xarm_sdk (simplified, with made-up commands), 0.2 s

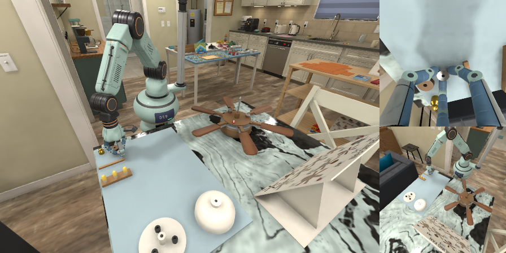R 355 -355 24, 0 0 -100, 64 -77 1, 23, tips 0 -19 147, 17 10 147, -17 10 147. Base. Camera 1032 -369 574, -71 42 -57, 51 86 0
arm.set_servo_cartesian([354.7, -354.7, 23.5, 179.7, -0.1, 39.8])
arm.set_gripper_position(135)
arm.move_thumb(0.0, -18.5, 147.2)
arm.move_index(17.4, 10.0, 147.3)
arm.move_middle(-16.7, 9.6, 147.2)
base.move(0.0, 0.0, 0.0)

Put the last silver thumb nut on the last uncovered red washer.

arm.set_servo_cartesian([354.8, -354.8, 22.5, 179.7, -0.1, 39.8])
arm.set_gripper_position(38)
arm.move_thumb(0.0, -11.5, 143.2)
arm.move_index(7.4, 4.0, 142.3)
arm.move_middle(-7.7, 4.6, 142.3)
